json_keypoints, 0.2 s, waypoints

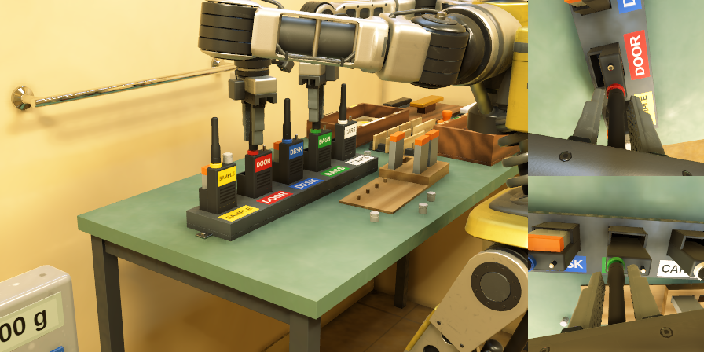R 439 -13 961, 0 -1 -100, 35 -94 1, 27. L 424 205 955, 0 0 -100, -93 37 0, 27. Base. Camera -425 1123 1276, 63 -71 -31, -75 -67 0
{"right": {"points": [439.3, -12.3, 1080.7, 430.7, 8.4, 960.6, 446.8, -35.2, 960.9]}, "left": {"points": [424.1, 205.6, 1075.4, 402.3, 213.7, 955.4, 445.6, 196.7, 955.4]}, "base": [0.0, 0.0, 0.000]}

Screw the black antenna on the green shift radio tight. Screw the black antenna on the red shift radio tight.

{"right": {"points": [439.1, -12.4, 1080.7, 421.8, 3.0, 960.6, 455.5, -29.1, 960.7]}, "left": {"points": [424.6, 205.0, 1075.5, 400.8, 203.5, 955.6, 447.1, 207.2, 955.4]}, "base": [0.0, 0.1, 0.000]}
